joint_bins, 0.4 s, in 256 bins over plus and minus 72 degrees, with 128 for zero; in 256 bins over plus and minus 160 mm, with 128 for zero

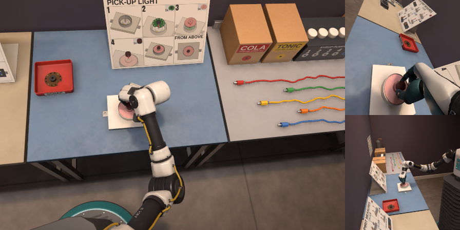R joints 24 40 96 64 -87 -35, 503 -369 71, -1 0 -100, 72 69 -1, 10, tips 15 29 124, 15 65 125, 6 44 67, -10 40 60, -21 40 54. Torso joints 365. Base. Camera 82 -281 1075, 31 -22 -92, -32 -94 12

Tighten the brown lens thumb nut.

117 111 148 64 129 204 0 128 128 128 128 127 128 128 128 125 128 129 127 128 129 126 128 128 128 128
